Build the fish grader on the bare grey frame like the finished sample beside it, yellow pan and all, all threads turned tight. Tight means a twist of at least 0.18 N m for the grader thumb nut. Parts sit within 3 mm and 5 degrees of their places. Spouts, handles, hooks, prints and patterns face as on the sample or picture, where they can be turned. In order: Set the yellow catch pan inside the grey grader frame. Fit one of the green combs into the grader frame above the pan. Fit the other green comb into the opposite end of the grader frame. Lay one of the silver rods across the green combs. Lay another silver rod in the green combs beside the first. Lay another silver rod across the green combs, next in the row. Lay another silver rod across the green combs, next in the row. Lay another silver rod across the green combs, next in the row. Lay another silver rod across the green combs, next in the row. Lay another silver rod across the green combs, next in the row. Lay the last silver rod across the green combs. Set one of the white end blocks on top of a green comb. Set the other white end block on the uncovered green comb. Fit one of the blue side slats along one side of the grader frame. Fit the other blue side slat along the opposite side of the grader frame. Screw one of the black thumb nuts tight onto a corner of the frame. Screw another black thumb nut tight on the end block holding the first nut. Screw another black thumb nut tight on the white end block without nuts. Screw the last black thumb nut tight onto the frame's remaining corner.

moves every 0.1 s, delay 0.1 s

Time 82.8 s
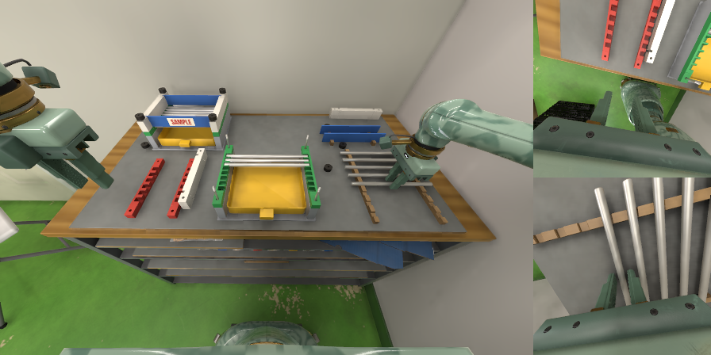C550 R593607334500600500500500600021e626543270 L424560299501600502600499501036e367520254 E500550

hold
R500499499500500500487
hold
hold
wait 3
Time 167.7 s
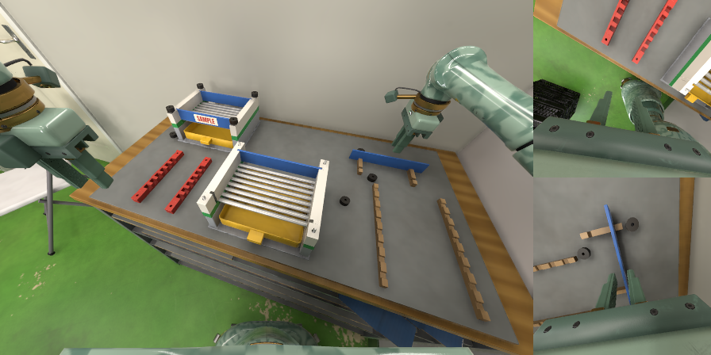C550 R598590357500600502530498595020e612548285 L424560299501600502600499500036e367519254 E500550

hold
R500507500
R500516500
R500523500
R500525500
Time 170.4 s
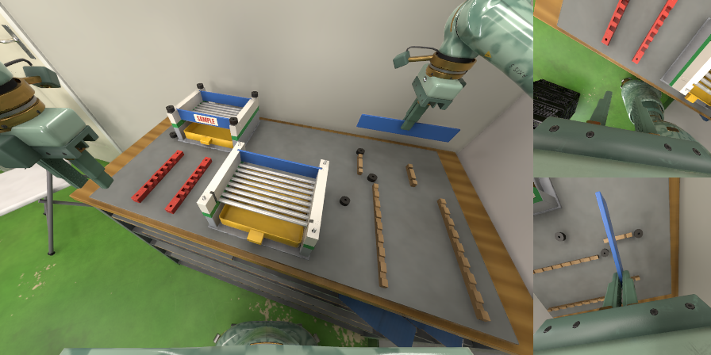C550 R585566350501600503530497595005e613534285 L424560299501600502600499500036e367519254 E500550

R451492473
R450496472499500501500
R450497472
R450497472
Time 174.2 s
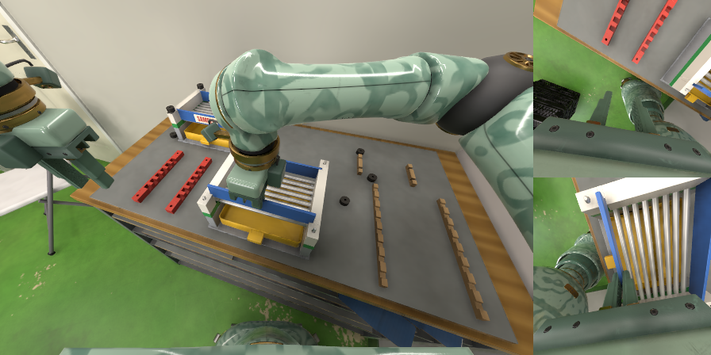C550 R495580299500600500530500595005e567529306 L424560299501600502600499500036e367519254 E500550

R500513499
R500508499
R500504499
hold
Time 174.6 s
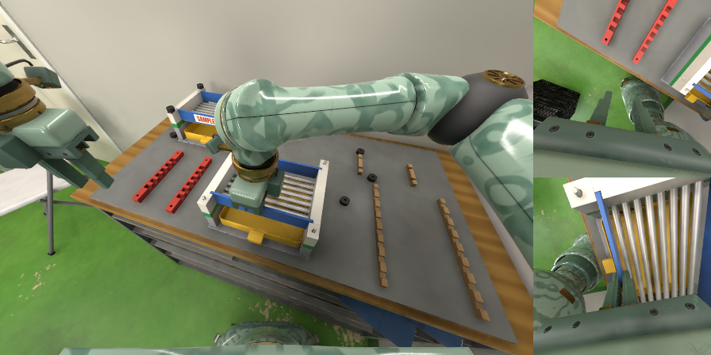C550 R495585299500600500530500595005e567532306 L424560299501600502600499500036e367519254 E500550

hold
R501500500499500500515
hold
R500499499500500500500
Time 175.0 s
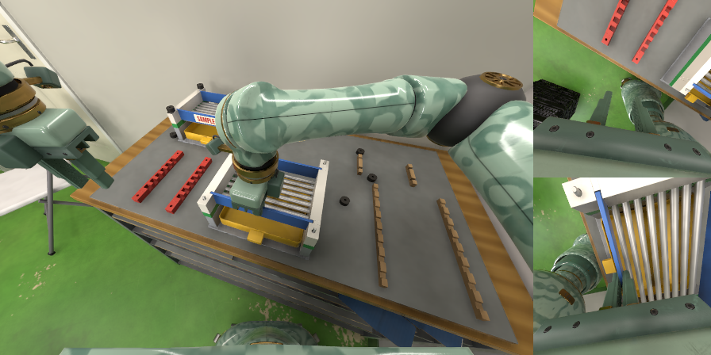C550 R495585299500600499530501595020e567532306 L424560299501600502600499500036e367519254 E500550

R500499499
R500498499
R500492500
R501483500500499500500
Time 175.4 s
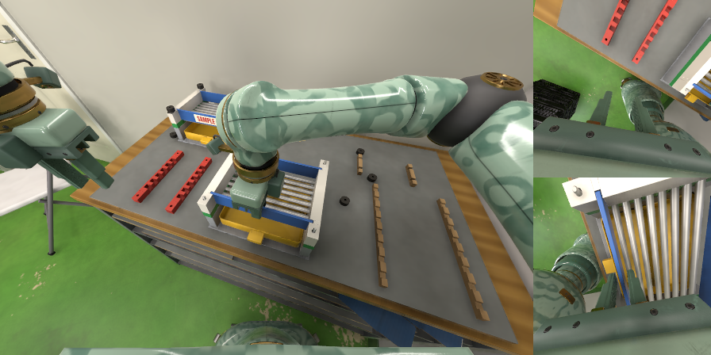C550 R495585299500600499530501595020e567531306 L424560299501600502600499500036e367519254 E500550

R505472502500496500500e505485498
R512466505500492500503
R525472511500484500500
R535482516500476500503
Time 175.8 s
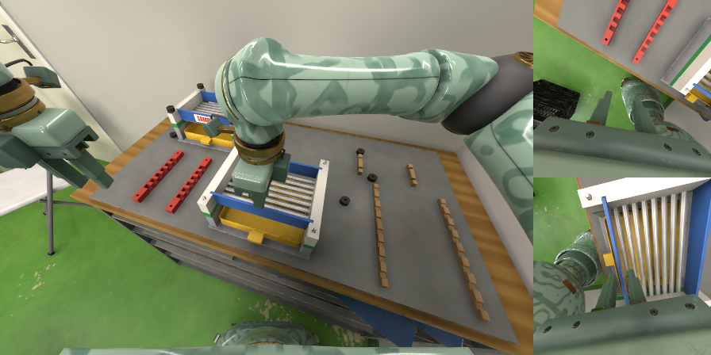C550 R498573300500600499521501598023e573524305 L424560299501600502600499500036e367519254 E500550

R542493520500471500500
R546500522500469500503
R548503522501468499500e538525489
R548504522501467499500
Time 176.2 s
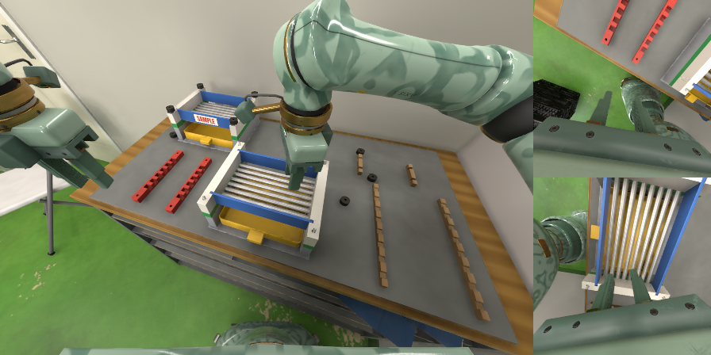C550 R517570309499600499478500597029e589532301 L424560299501600502600499500036e367519254 E500550

R547504522500467499500
R548503522500468499505e532511482
R548503522501468500500e530506481
R547503522501468500503e529505480
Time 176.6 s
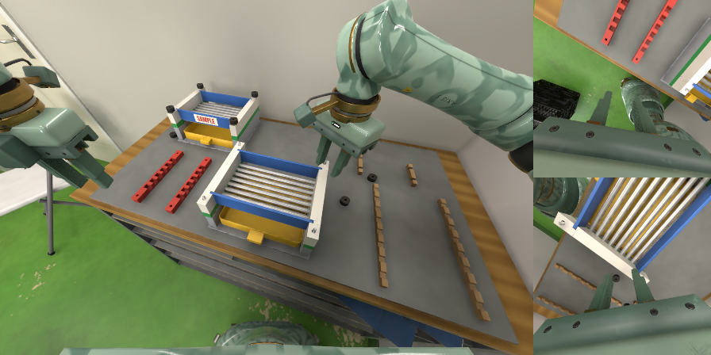C550 R537571319499600500434500575034e603539293 L424560299501600502600499500036e367520254 E500550

R547503522500468499500e524504482
R547502522501468499503e520505483
R547503522501468500500e518506484
R547504522501468500500e514506487
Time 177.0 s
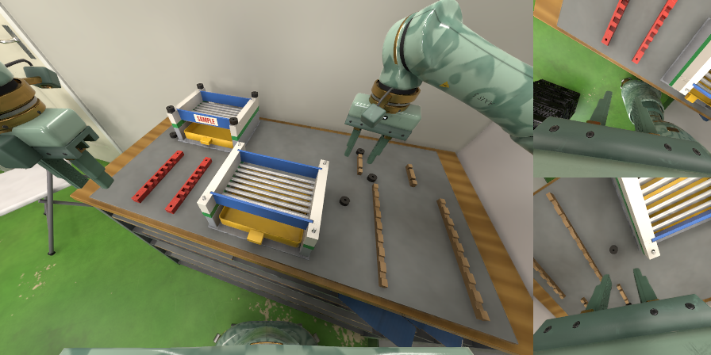C550 R557572329499600500407499536040e613541286 L424561299501600502600499500036e367520254 E500550

R546508521501468499500e511507489
R543515520501470499504
R535527516501476500500
R526538512500482500500
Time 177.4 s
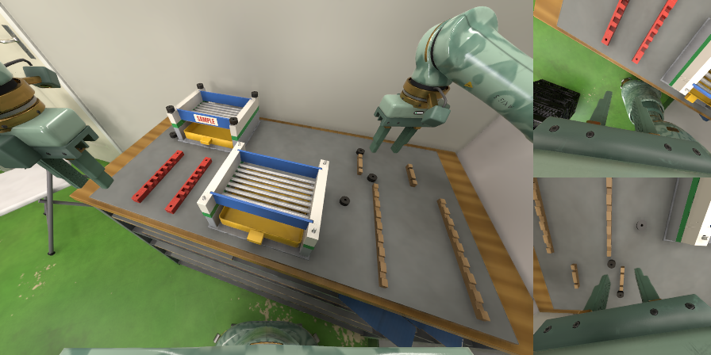C550 R576577339499600500400499492044e616547282 L424560299501600502600499500036e367519254 E500550

R514543507500489499500
R505542503
R500532500
R499520499501500500500
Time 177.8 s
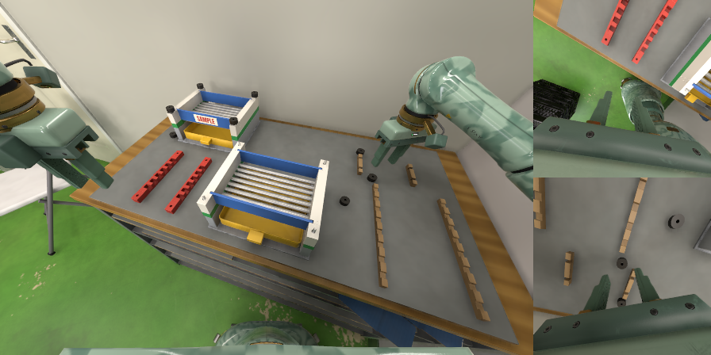C550 R582595341500600500402500479044e615559279 L424560299501600502600499500036e367519254 E500550

R499509499
hold
hold
R500500500
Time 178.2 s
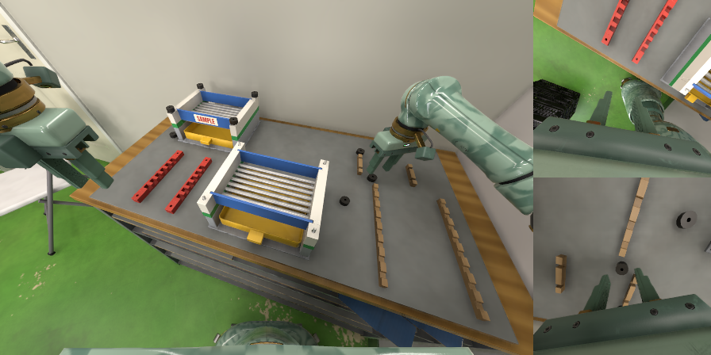C550 R582599341499600501402500478044e615561278 L424560299501600502600499500036e367519254 E500550

hold
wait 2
R500506500
R500513500
R500518500
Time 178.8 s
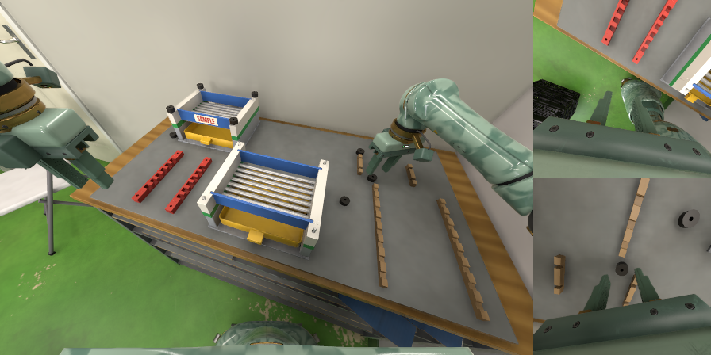C550 R582602342499600500402500479044e615562278 L424560299501600502600499500036e367519254 E500550

R501520499500499499500
R501516499
R500511500500500500500
R499506500
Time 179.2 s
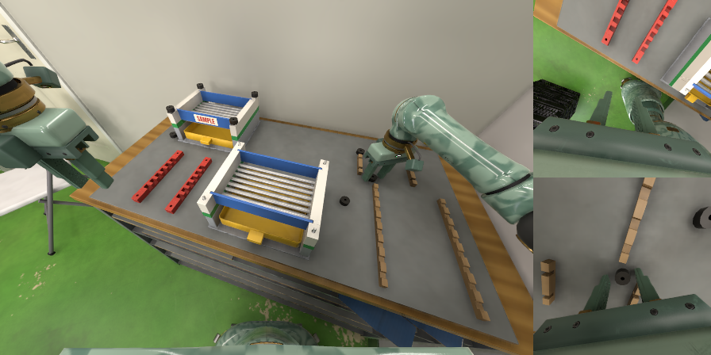C550 R582609342500600500402500478044e614566277 L424560299501600502600499500036e367519254 E500550

hold
hold
R500499499500500500475
hold
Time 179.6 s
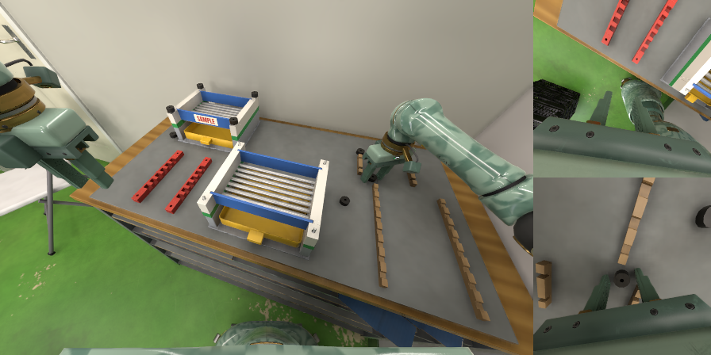C550 R582609342500600500402500478035e614567277 L424560299501600502600499500036e367519254 E500550

hold
R500499500
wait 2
R500491499
R498483499500499500500
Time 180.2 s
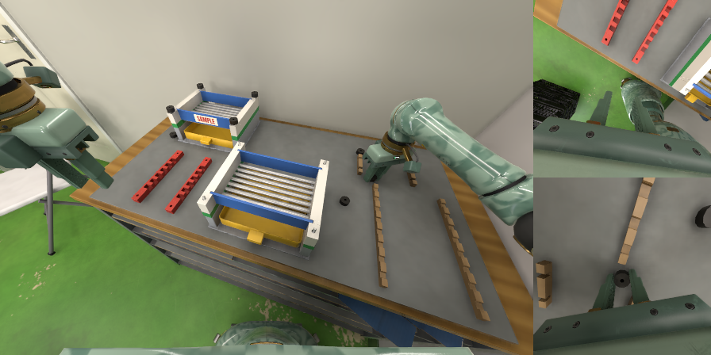C550 R582609341500600500402500478025e614566277 L424560299501600502600499500036e367519254 E500550

R490479497500493500500
R480476495500487500500
R470472493500481500500
R463469491500476500500
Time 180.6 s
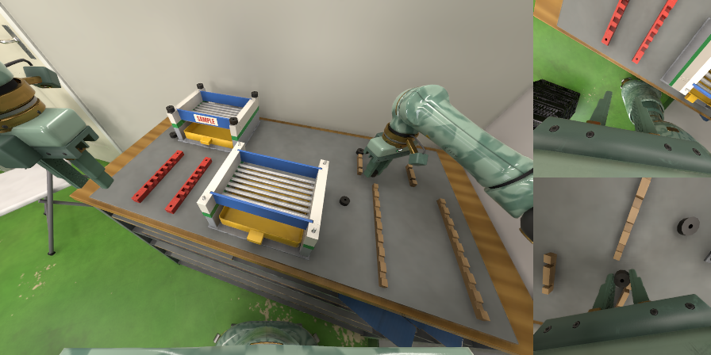C550 R576599340500600500406500465025e613561281 L424560299501600502600499500036e367519254 E500550

R460468490500474500500
R460467490499474501500
R460467490499474501500e486474519
R459467490500474500500e485468519
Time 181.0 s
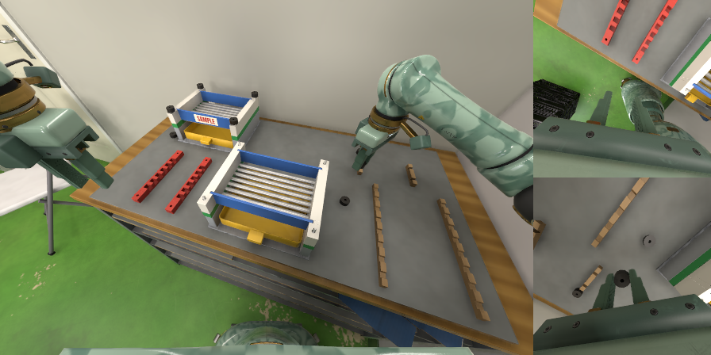C550 R559585336500600500427500432025e607552289 L424560299501600502600499500036e367519254 E500550

R459467490500475500500e483469518
R461468490500476501500e480470517
R468473492500479501500e482473513
R475481494500483500500e485477509
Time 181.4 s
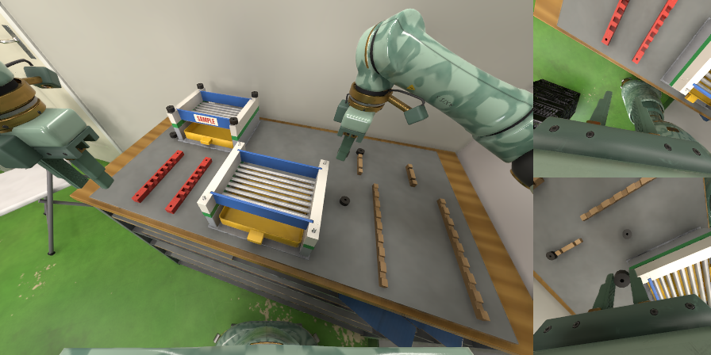C550 R542572331500600501457501410025e600539296 L424560299501600502600499500036e367519254 E500550

R484496496500489500500e490491506
R491508498500495501500
R497515499499498501500
R500514499
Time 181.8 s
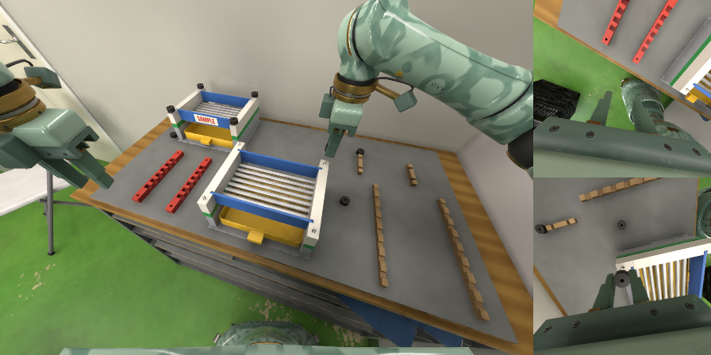C550 R536571330500600500470500405025e597538297 L424560299501600502600499500036e367519254 E500550

R500509499
hold
hold
hold
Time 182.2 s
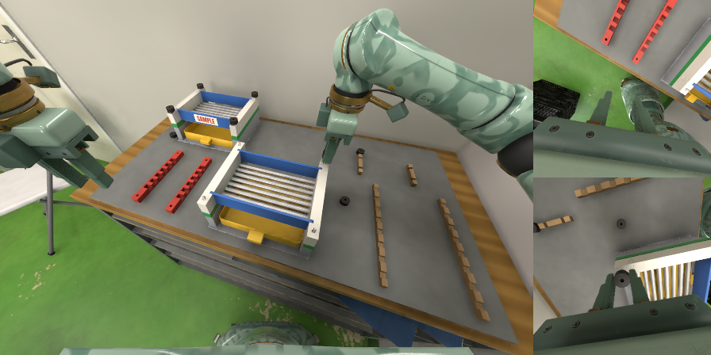C550 R536575330500600500470500404025e597540297 L424560299501600502600499500036e367519254 E500550

hold
R500504499501500500500
R500508500
R500509500
R500507500500500501500
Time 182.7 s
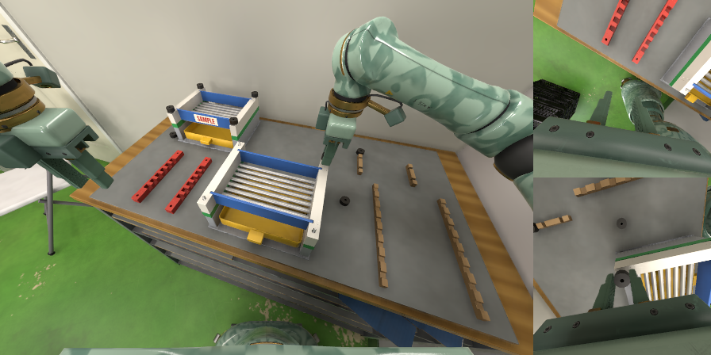C550 R535577330500600501470501405025e597543297 L424560299501600502600499500036e367519254 E500550

R500506499
R500507499
R500504500
hold
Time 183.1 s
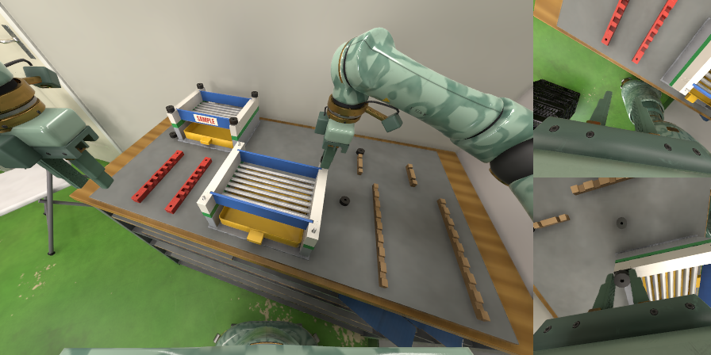C550 R536579330499600501470501404025e597544297 L424560299501600502600499500036e367519254 E500550

hold
hold
R500501500500522500500
R500501500500545500500
R500501500499553501500
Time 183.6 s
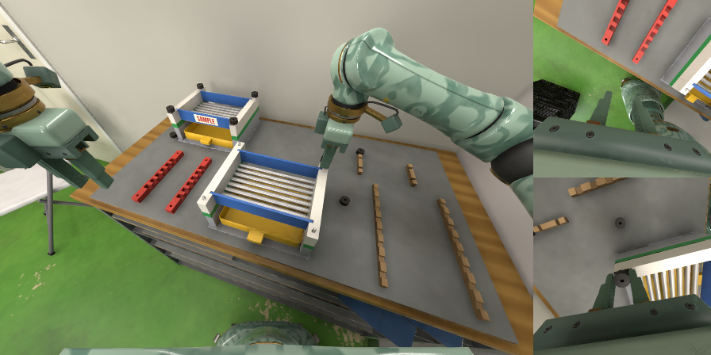C550 R536579330499600501450501413025e598541297 L424560299501600502600499500036e367519254 E500550

R500501500499554501500
R500501500499554501500
R500501500499554501500
R500501500499554501500
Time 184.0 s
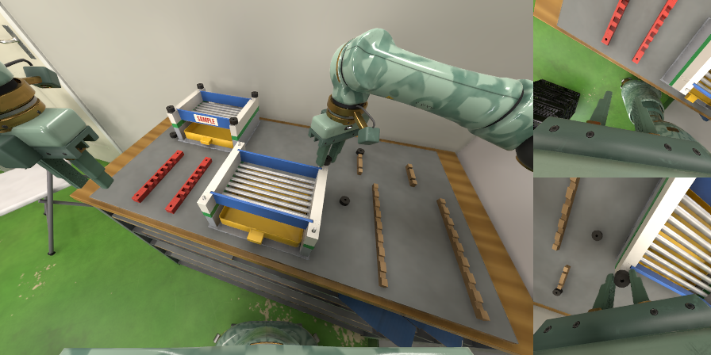C550 R536579330500600501403500476025e599534296 L424560299501600502600499500036e367519254 E500550

R499501500499554501500
R499501500500553501500
R499501500500553502500
R499501500500554502500
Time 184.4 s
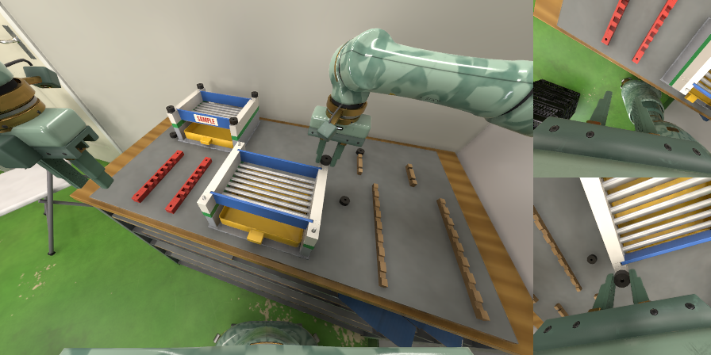C550 R536579330500600501416500554025e599526295 L424560299501600502600499500036e367519254 E500550

R499501500500554502500
R499501500500554502500
R499501500500553502500
R499501500500553502500
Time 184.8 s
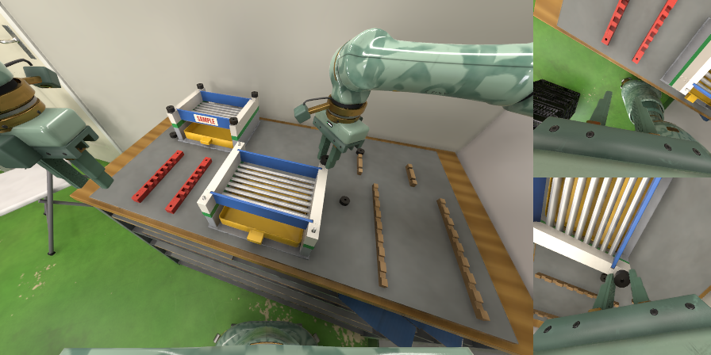C550 R536580330500600500481500598025e598519294 L424560299501600502600499500036e367519254 E500550

R499501500500554501500
R499501500500554501500
R499500500500553501500
R499500500500553501500
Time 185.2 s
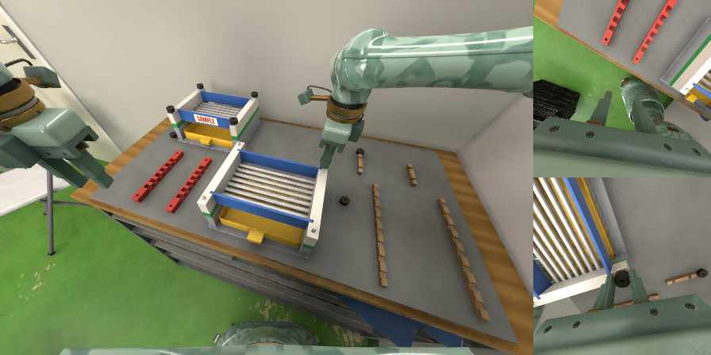C550 R536580330500600500558500582025e597512293 L424560299501600502600499500036e367519254 E500550

R499500500500554501500
R499500500500554501500
R499500500500553501500
R499500500500553501500
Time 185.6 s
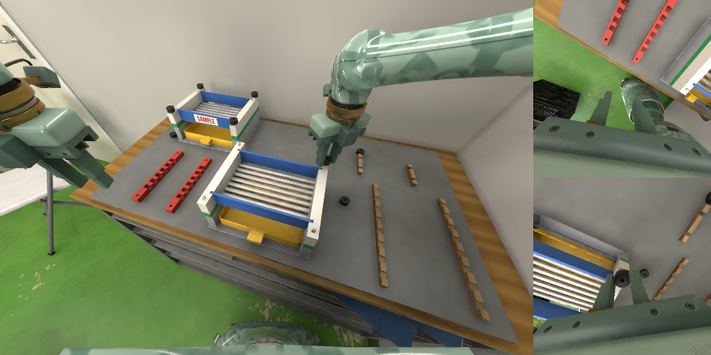C550 R536580330500600500599500515025e593505291 L424560299501600502600499500036e367519254 E500550

R499500500500553502500e498494498
R499500500500554502500e502500499
R499500500500550501500e503503500
R499500500501531501500
